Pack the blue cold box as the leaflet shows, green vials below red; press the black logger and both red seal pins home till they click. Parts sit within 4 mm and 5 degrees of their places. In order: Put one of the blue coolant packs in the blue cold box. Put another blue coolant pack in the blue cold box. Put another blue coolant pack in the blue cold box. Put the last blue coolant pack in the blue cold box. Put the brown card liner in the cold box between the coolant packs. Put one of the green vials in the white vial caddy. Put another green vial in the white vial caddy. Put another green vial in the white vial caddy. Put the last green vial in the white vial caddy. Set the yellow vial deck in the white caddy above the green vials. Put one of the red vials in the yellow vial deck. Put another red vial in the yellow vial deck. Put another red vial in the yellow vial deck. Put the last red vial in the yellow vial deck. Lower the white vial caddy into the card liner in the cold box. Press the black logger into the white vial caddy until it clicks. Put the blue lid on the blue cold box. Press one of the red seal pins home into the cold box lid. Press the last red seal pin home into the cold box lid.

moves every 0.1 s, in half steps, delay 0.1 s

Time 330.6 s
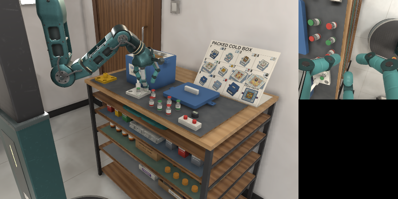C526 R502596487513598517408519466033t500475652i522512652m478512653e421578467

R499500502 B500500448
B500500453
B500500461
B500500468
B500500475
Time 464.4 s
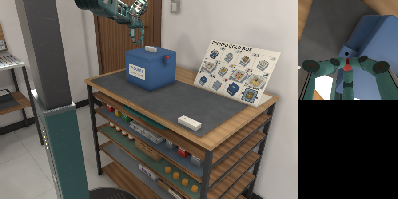C526 R482584633505600496567494426010t500486650i510506651m487507651e473535560

R505512498505498508500i463485469m540480462
R503512499504500506500i463485469m540480462
R500512500503500503500i463485469m540480462
R500510500i463485469m540480462
R500510500i463485469m540480462
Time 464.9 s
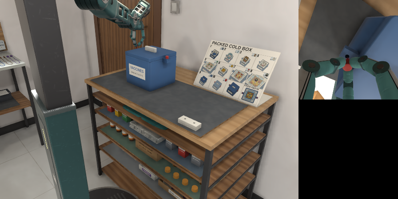C526 R482587633500600500568500427010t500486650i510506651m487507651e475539558

R501512498i463485469m540480462
R501512498i463485469m540480462
R500512500i463485469m540481462
R500512500t499527482i463485469m540481462
R500512500i463485469m540481462
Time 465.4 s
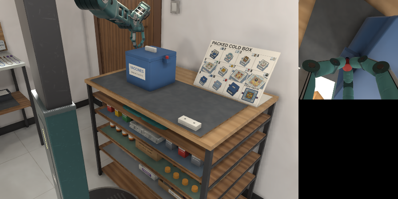C526 R482590633499600500568500427010t500486650i510506651m487507651e475540557

R502514501i463485469m539482465
R502518501i463486469m539482465
R502520501i463486469m539482465
R502520501i463486470m540481464
R502520501i463486469m539482465
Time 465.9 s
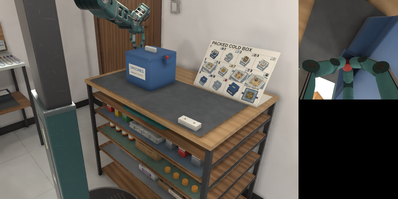C526 R482592633499600500568500427010t500486650i510506651m487507651e475540557

R502524501i463486469m539482465
R502526501i463486470m539482465
R502530501i463486470m539482465
R502534501t499527483i463486470m539482465
R502538501t500529481i465480467m536479468
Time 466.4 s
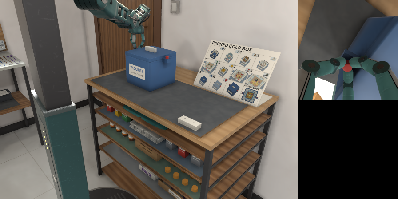C526 R482593633499600501568501427010t500486650i510506651m488507651e475540557

R502504505500500500500
R503504503500500500500
hold
hold
hold
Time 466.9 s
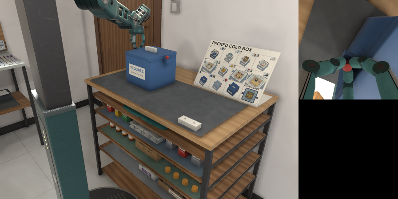C526 R482594633499600500568501427010t500486650i510506651m487507651e475540557

R501504503
R502504501t500521487i473485479m528484479
Rt500506497i491495495m509495495
R501504498498500499500t500499500i501500500m500500501
Rt500499500m499500500
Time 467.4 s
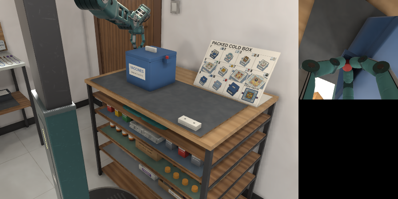C526 R482594633499600500568501427011t500485651i510506651m486508651e475541557

Rt500499500i501501500m499501500
Rt500498500i501501500m498501500
Rt500497500i502501500m498501500
Rm497501500
Rt500500499i502501500
Rt500502500i502501500m497502500
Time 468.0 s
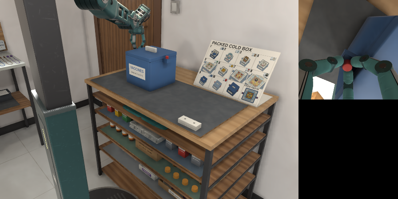C526 R482594633499600500568500427017t500481651i513507651m485509651e475540557

R502500501i502501500
R502488501t500501500i502501500m497502501
R500470500
R496442500i500500501m500500501
R489424502t500498501i503502501m500500501
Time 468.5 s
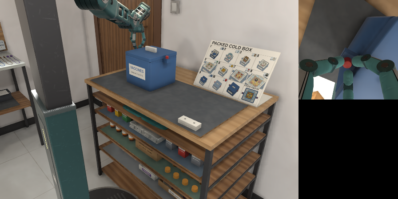C526 R482591633499600499568500427020t500483650i515508651m482510651e475540557

R476418508t500497501
R463428511t500496502i504502501m499500501
R466450510
R477472508500500500500t500498501
R490488505
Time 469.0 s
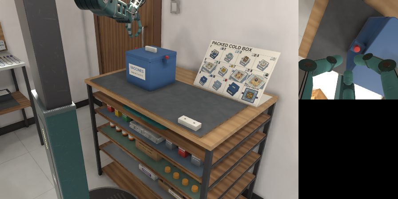C526 R475572635500600500568500427026t500479652i518511652m481511653e472533560

Rt500499500
R501500498
hold
hold
hold
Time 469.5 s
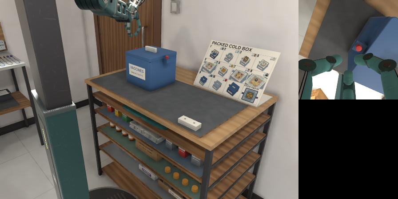C526 R474571635499600500568500427027t500478652i519511652m481511653e471532561

Rm499500500
Rt500494500i506503500m494503500
Rt500491500i508505500m492505500
hold
hold
Rt500499500
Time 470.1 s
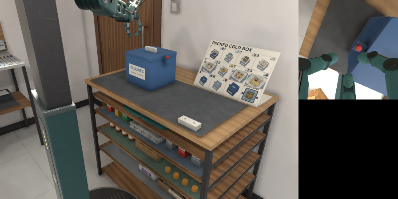C526 R474572635499600500568500427043t500470652i526515652m474515653e471532561

hold
hold
hold
hold
hold
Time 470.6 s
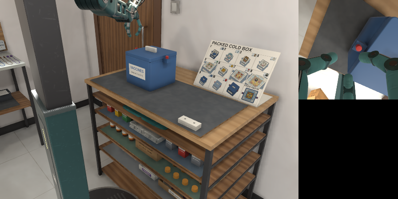C526 R474572635499600500568500427045t500469652i527515652m473516653e471532561

hold
hold
hold
hold
hold
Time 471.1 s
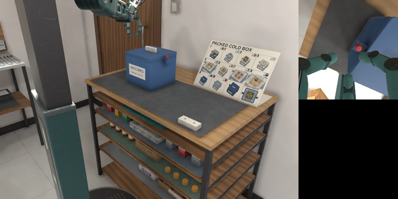C526 R474572635499600500568500427045t500469652i527515652m473516653e471532561

done
